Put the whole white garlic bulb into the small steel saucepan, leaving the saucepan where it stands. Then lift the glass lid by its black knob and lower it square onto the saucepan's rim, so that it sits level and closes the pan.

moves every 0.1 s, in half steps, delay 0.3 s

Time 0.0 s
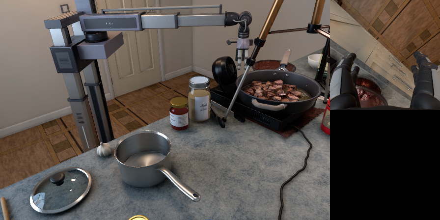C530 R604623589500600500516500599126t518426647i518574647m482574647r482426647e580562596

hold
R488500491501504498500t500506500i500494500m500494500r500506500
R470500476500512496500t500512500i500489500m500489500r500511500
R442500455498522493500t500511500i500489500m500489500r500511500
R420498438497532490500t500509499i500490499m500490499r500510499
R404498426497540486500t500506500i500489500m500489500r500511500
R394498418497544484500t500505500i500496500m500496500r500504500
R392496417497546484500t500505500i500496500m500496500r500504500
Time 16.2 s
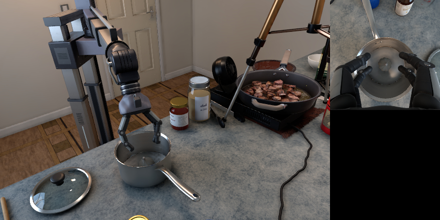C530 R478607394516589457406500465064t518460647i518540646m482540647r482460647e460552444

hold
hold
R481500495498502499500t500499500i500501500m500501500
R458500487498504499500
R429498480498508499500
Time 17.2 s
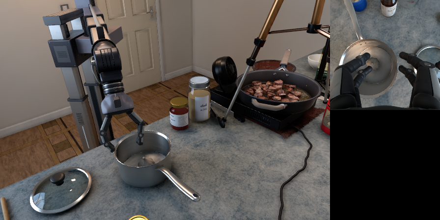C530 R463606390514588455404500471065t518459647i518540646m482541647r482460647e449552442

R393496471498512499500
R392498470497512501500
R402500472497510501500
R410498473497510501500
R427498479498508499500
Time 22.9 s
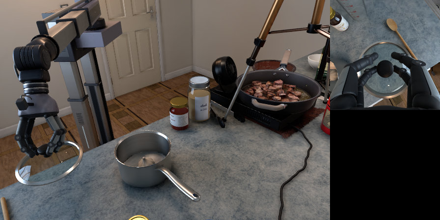C530 R414597375506587451401500489028t518478647i518522647m482524647r482476647e408543431

R524500509500498500500m500489497r500511497
R548500516500496500500
R566498523500492500500
R580498526500490500500
R588500528500490500500m500488497r500512497
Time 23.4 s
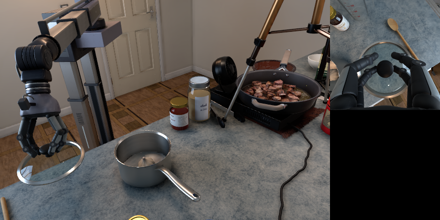C530 R417597376506587451401500488028t518478647i518522647m482524647r482476647e412543432

R594500529500490500500
R593500530500490500500
R590500529500490500500m500488497
R590500529500490500500m500487497
R591500530500490500500r500513496
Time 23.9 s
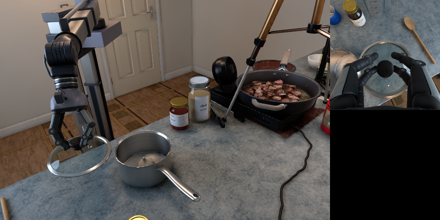C530 R439597383510587451402500480028t518478647i518522647m482524647r482476647e429543438

R590500529501490498500
R588500528501490498500m500487496
R580500526500490500500r500514496
R567500521500492500500
R553500518500494500500m500486496
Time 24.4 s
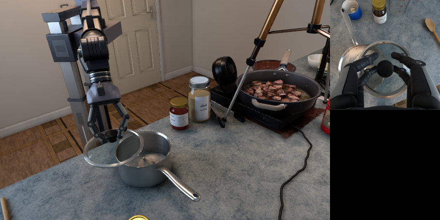C530 R460597389514587452404500472028t518478647i518522647m482523647r482476647e444543443

R538500512500496500500
R524500509500496500500m500486495
R511500504r500515495
R504500501
Rm500486495
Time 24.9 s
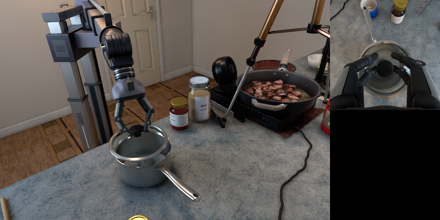C530 R476597394517587453406500466028t518478647i518522647m482523647r482476647e457543446

hold
R499500502
Rm500485495r500516495
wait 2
R500502500
R500514500e497516501
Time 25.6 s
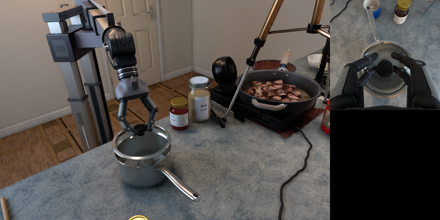C530 R478597394517587453406500465028t518478647i518522647m482523647r482477647e459543447

R500528500r500517495e497530501
R499538502e497538501
R499532502e499534502
R499516502m500484495r500517494e499518502
hold
hold
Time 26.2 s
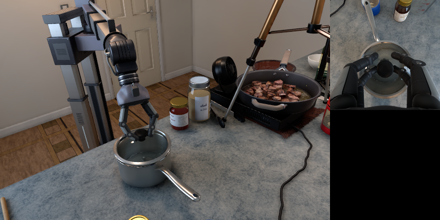C530 R478603394517587453406500465028t518478647i518522647m482523647r482477647e459548447

R501502498500500500500
Rm500483495
Ri500501500
Rt500494500i500507500m500489496r500511496
R500502500t500488500i500512500m500496497r500504497
